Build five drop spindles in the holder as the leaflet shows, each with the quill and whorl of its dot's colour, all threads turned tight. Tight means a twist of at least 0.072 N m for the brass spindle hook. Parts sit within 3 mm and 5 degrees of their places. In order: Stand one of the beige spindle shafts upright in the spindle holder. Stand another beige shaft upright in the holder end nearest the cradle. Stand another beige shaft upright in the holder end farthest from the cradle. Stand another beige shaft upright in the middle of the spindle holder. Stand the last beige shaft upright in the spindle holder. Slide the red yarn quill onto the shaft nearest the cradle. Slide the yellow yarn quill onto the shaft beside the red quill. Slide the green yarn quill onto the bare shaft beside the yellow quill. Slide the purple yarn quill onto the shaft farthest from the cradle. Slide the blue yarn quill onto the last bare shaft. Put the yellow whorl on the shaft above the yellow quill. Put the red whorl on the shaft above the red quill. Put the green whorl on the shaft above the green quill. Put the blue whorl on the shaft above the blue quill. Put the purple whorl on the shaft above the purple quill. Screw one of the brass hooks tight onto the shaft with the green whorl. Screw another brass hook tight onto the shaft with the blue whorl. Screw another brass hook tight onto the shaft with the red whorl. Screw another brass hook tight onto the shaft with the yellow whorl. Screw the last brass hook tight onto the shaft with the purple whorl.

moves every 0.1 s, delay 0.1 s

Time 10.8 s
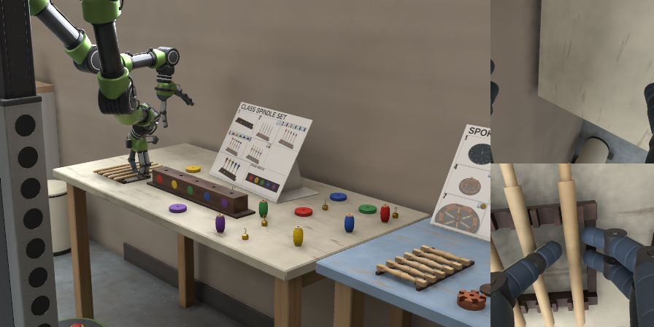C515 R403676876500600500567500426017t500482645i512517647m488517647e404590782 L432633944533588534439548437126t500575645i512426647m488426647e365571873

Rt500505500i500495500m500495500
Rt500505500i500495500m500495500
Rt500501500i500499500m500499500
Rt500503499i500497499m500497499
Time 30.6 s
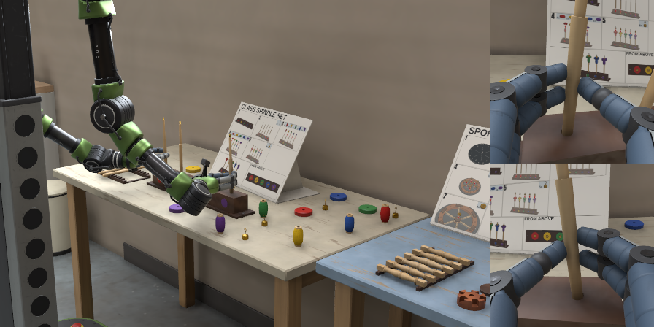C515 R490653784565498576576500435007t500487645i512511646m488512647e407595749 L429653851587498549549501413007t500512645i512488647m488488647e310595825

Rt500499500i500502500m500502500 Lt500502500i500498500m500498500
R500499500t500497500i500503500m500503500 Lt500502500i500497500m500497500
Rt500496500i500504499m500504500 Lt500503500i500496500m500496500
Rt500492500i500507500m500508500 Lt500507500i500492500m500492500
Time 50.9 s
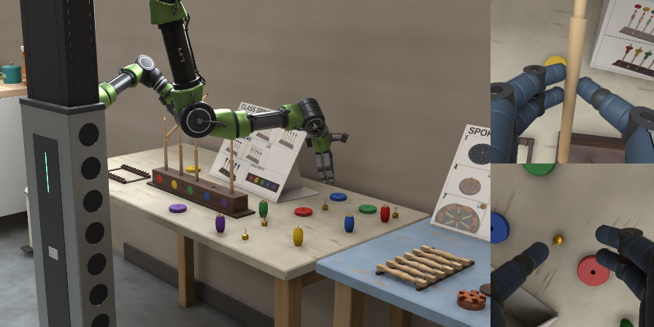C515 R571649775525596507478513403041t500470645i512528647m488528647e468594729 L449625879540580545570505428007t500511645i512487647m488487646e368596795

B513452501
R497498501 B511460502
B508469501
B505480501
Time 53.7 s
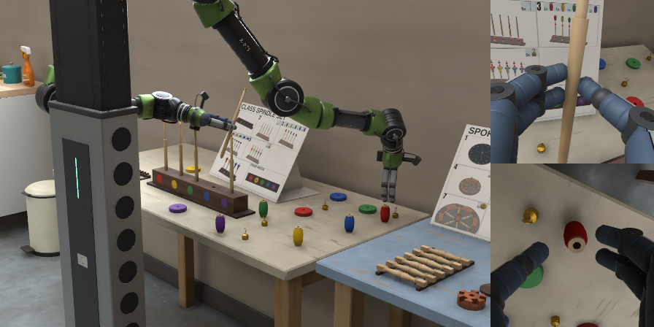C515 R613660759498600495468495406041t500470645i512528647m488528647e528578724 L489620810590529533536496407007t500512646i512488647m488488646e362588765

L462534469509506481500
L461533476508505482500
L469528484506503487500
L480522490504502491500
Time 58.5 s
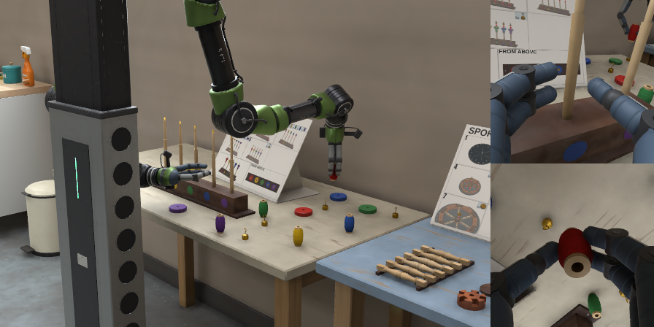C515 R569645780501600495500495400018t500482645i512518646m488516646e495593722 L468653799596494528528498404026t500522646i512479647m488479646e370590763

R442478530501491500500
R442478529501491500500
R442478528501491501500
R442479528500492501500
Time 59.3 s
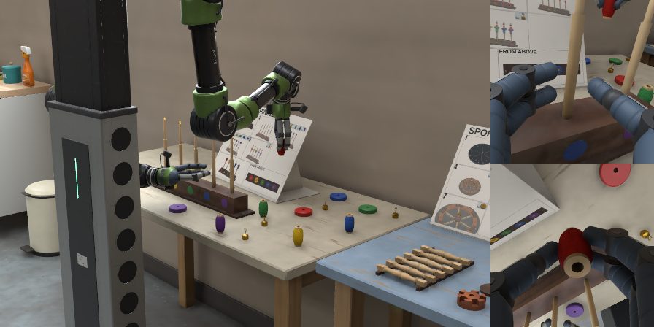C515 R529630800502600495521494402018t500482645i512518646m488516646e482595719 L468653799596494528528498404026t500522646i512479647m488479646e370590763

R442479529501491500500
R442480529501491500500
R442480529500491501500
R442480529500491501500
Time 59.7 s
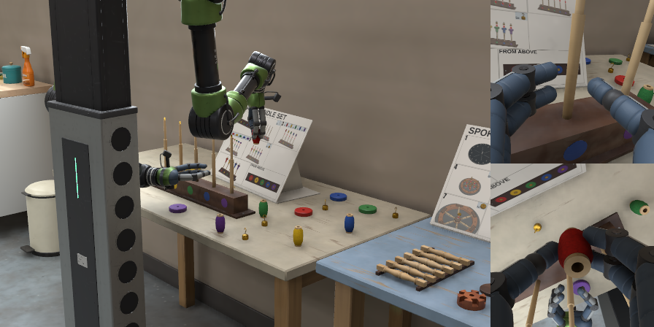C515 R508623811503600495531495405018t500482645i512518646m488516646e480595721 L468653799596494528528498404026t500522646i512479647m488479646e370590763

R442480529500491501500
R442480529500491500500
R441481529500492501500
R441481529500492501500
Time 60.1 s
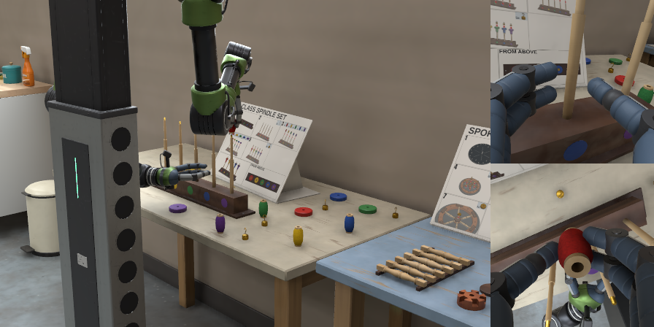C515 R488616821503600495541494409018t500482645i512518646m488516646e479594728 L468653799596494528528498404026t500522646i512479647m488479646e370590763

R441481529501491501500
R441481529501491500500
R441482528500491500500
R441484528500491500500
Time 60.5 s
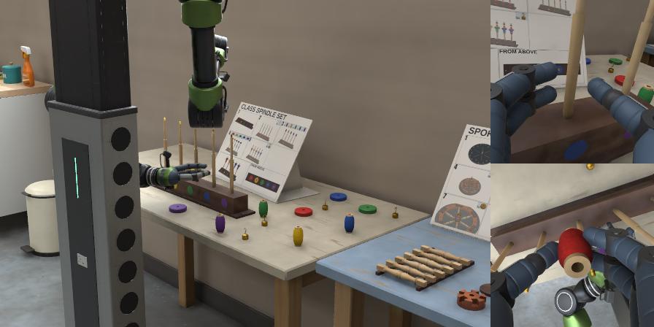C515 R467610831503600496551495414018t500482645i512518646m488516646e476591739 L468653799596494528528498404026t500522646i512479647m488479646e370590763

R441485528500491501500
R439487527500491501500
R439489526500491501500i500489496
R443493524501491500500
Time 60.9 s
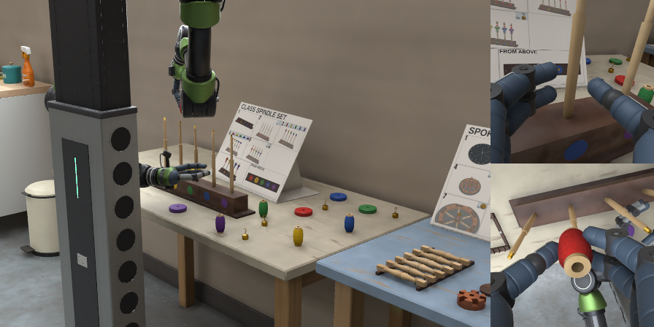C515 R446605841504600495560494420018t500482645i512518646m488516646e469586751 L468653799596494528528498404026t500522646i512479647m488479646e370590763

R449496521501492500500
R461501516
R473504510500496501500
R487504504
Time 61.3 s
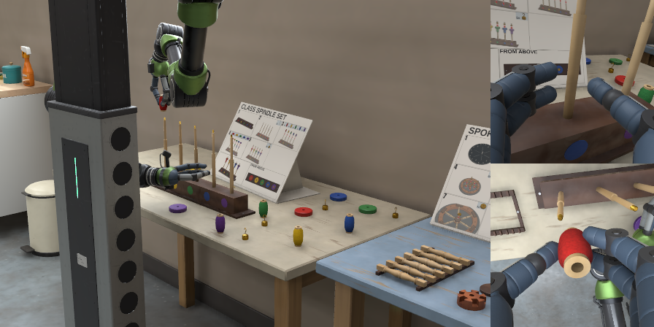C515 R429604848505600496566494425018t500482645i512517646m488516646e461580760 L468653799596494528528498404026t500522646i512479647m488479646e370590763

R495502501
hold
hold
R500499498
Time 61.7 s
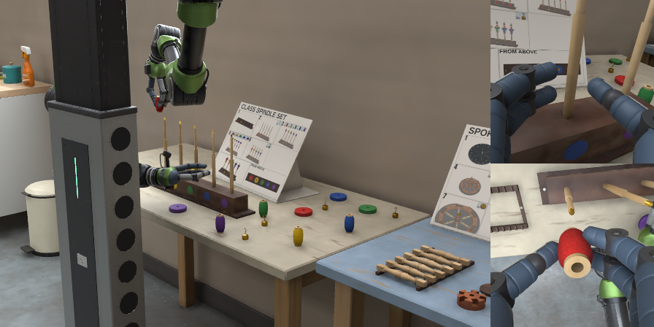C515 R427605849504600495568494427018t500482645i512517646m488516646e460579761 L468653799596494528528498404026t500522646i512479647m488479646e370590763

hold
hold
R501499498
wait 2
R501499498
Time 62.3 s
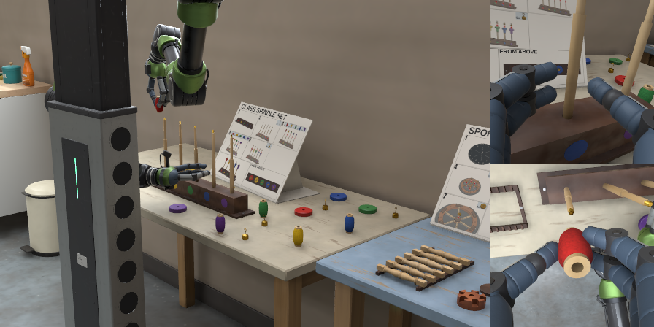C515 R427605849504600496568494427018t500482645i512517646m488516646e460579761 L468653799596494528528498404026t500522646i512479647m488479646e370590763

hold
R500499498
hold
R503503501501500499500
R510510506501500498500
R512515509
R509514506500501498500
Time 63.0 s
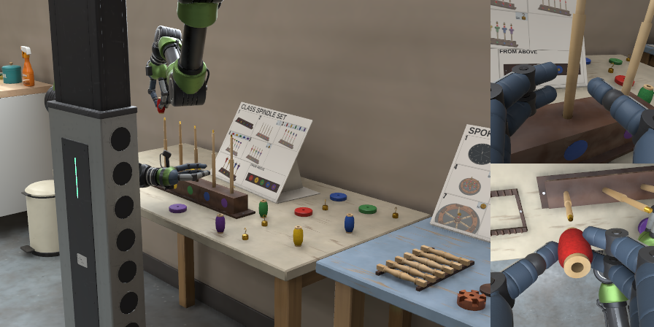C515 R429607850505600496568494427018t500482645i512517646m488516646e460580761 L468653799596494528528498404026t500522646i512479647m488479646e370590763

R504513502
R501513499
R500519498
R500527498
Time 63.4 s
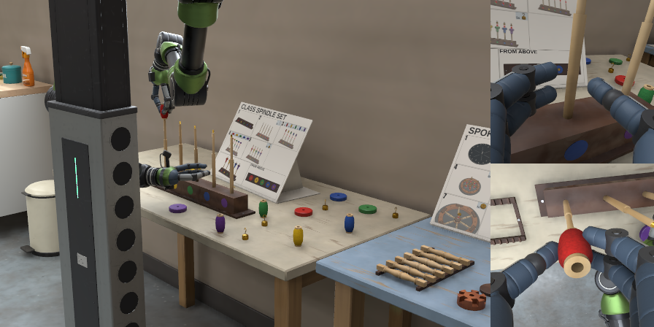C515 R431613852507600496567492426018t500482645i512517646m488516646e461579761 L468653799596494528528498404026t500522646i512479647m488479646e370590763

R500534499
R500537499
R501534498
R501527498
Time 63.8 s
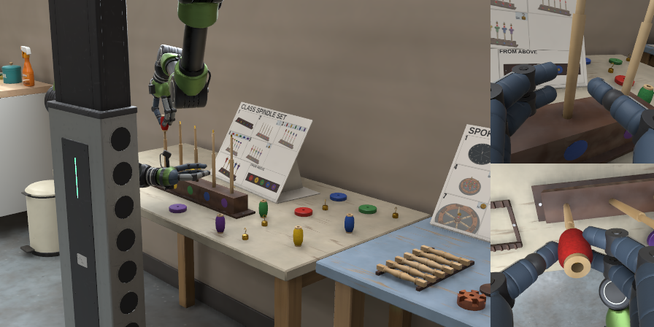C515 R431624852507600496567492426018t500482645i512517646m488516646e461581759 L468653799596494528528498404026t500522646i512479647m488479646e370590763

R500517498
hold
hold
hold
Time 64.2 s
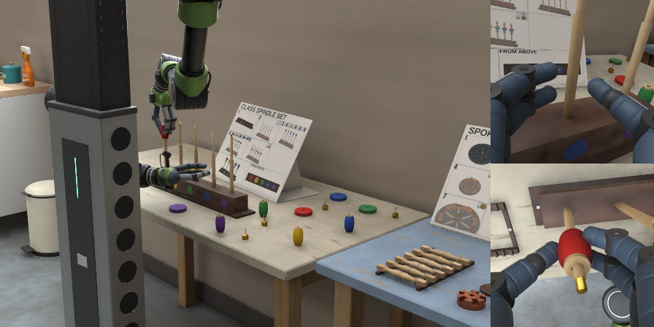C515 R431630852507600496567492426018t500482645i512517646m488516646e462582758 L468653799596494528528498404026t500522646i512479647m488479646e370590763

Rt500509497i500491497m500492497 L498501492499500504500t500503499i500497499m500496500
Rt500503499i500497499m500497499 L496502485497500509500t500507499i500493499m500492500
Rt500499500i500501500m500501500 L495503478494500514500i500493500m500493500
Rt500498500i500502500m500502500 L497502476491499518500
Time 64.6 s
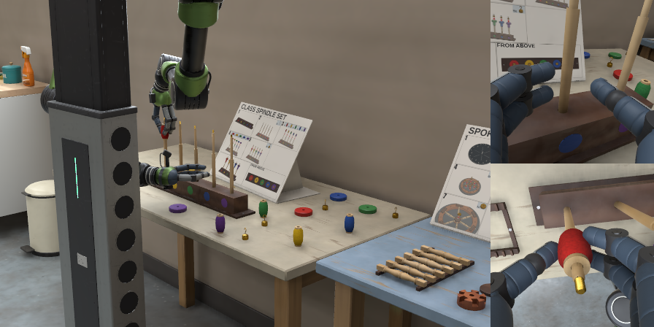C515 R431630852506600496567493426019t500481645i512518646m488517646e462582758 L468654797596501528528498404034t500527645i512475646m488474647e367589763

Rt500497500i500503500m500503500 L500501475489499520500
R501498499t500496500i500504500m500504500 L504499475489499521500
R501488499t500492500i500507500m500508500 L507499474489499522500
R501477499t500494500 L510498472490499522500
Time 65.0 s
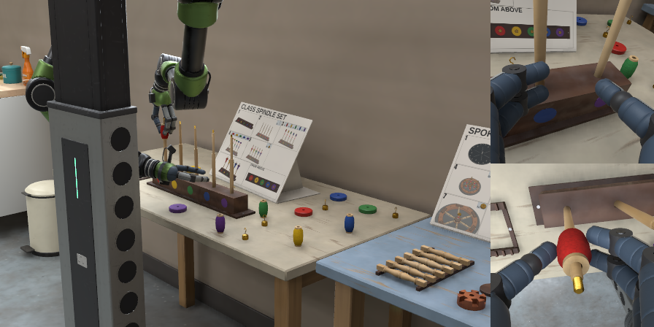C515 R430630852507600496567493426026t500478645i512521647m488520646e462582758 L468655788592527527530493405040t500529645i512472647m488472647e351584772

R501468499 L510498472491498520500
R500465499 L509498473492498517500
R500465500t500498501i500503500m500503500 L508498476493498515500
R499470503i500502500 L507498479494498513500
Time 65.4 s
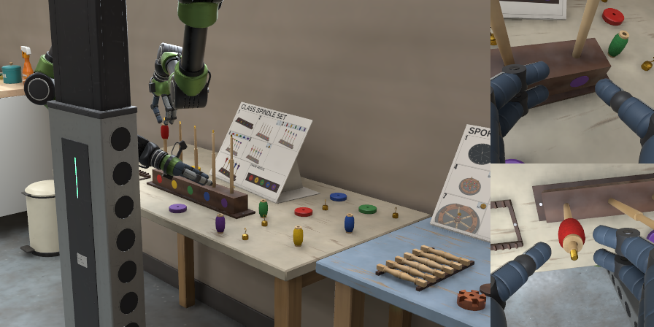C515 R431620852506600496567493426037t500472645i512526647m488526647e462581759 L471655779583551524534489407040t500529645i512472647m488472647e347583791

R499476507 L507498482495498511500
R499480510t500499500 L506498483495498510500
R499481511 L507498484495498510500
R498485517 L507499483495498511500
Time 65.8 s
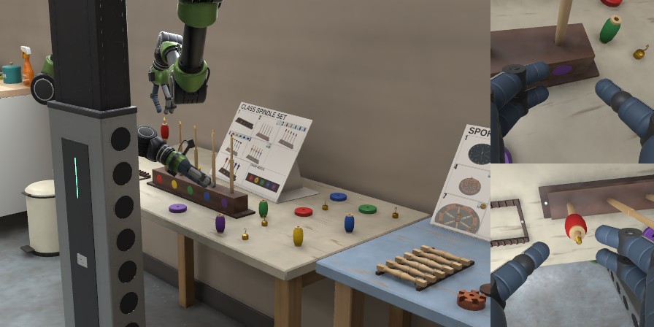C515 R430611855507600496567493426041t500471646i512528647m488529647e461578763 L473655773575562522537488408040t500529645i512472647m488472647e350584797

R497490527 L508499480495497513500
R497495536 L509499478494497515500
R496498540 L510498475494496518500
R496500541 L512498472493495520500
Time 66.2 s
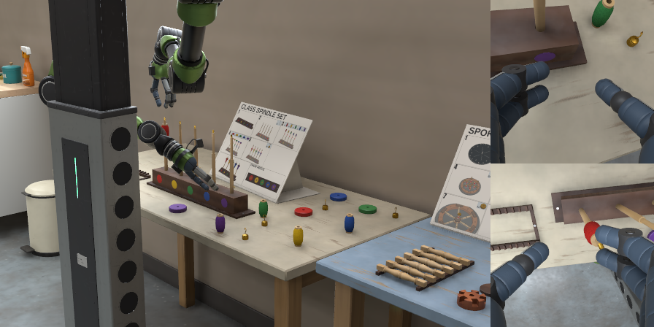C515 R429608865507600495567492426041t500470646i512528647m488529647e459572771 L476655766564574519541488410040t500529645i512472647m488472647e356587799

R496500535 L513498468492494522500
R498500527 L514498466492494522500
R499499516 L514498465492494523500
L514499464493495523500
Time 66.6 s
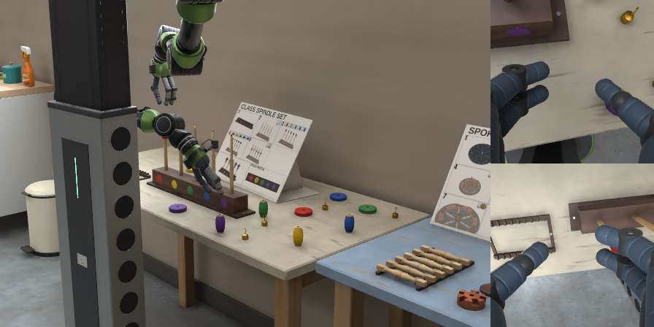C515 R428609877507600495567492426041t500470646i512528647m488529647e457560782 L480655756542590515550491414040t500529645i512472647m488472647e368591796

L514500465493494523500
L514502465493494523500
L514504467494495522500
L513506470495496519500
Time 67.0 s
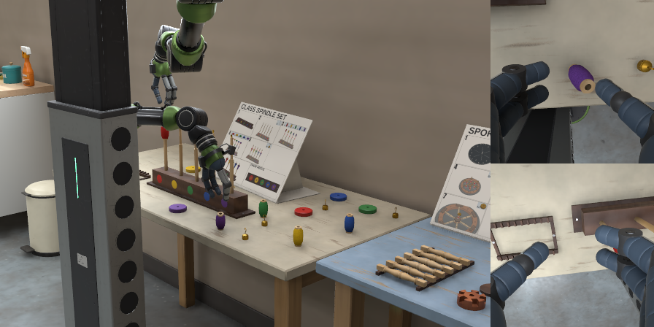C515 R428608878507600496567492426041t500470646i512528647m488529647e457558784 L485655744515598509557499418040t500529645i512472647m488472647e386595789

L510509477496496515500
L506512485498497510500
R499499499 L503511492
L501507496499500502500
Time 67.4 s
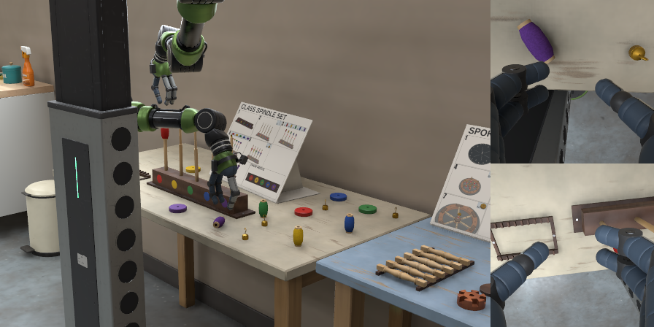C515 R428609878506600496567493426041t500470646i512528647m488529647e457558784 L488659737497600505561506421040t500529645i512472647m488472647e399595783

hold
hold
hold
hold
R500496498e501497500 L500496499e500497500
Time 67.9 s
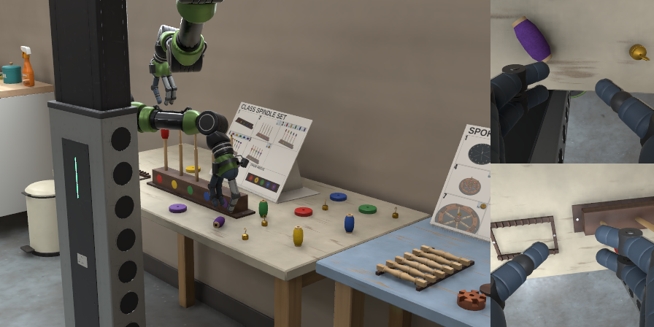C515 R428609878507600496567493426041t500470646i512528647m488529647e457558784 L488660736497600504560505420040t500529645i512472647m488472647e401595782

R500489498e501490500 L500489499e500490500
R500479499e501482500 L500480499e500481500
R500471499e501476500 L500473499e500476500
R500468499e501474501 L500470498e500474500
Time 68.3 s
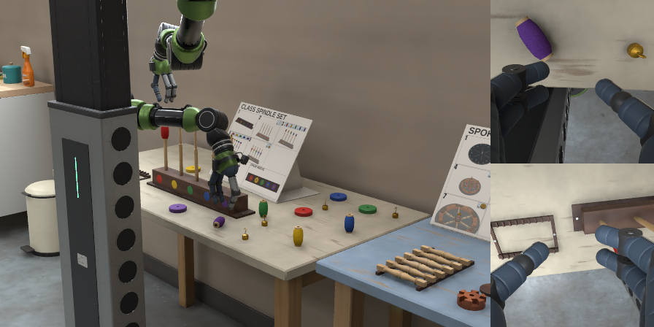C515 R428605878506600496567493426041t500470646i512528647m488529647e457555784 L488657736497600504560505420040t500529645i512472647m488472647e401593783

R500471498e501474500 L499472498e500474500
R500474498e501474500 L499475499e500474500
R500480498e501475499 L500481499e501474500
L500489499
